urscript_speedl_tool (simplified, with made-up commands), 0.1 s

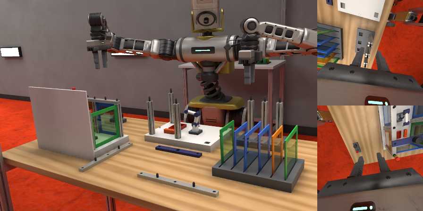R -280 161 1500, 0 100 0, -56 0 -83, 39. L 340 230 1237, 0 100 0, 56 0 83, 36. Base. Camera 477, -2 24 97, 100 7 0

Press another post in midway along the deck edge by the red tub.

right: speedl(in_tool([0.000, 0.000, 0.000, 0.00, 0.00, 0.00]), a=5)
right: rq_move(165)
left: speedl(in_tool([-0.005, 0.000, 0.078, 0.00, 0.00, 0.00]), a=5)
left: rq_move(172)
set_base([0.000, 0.000, 0.00])
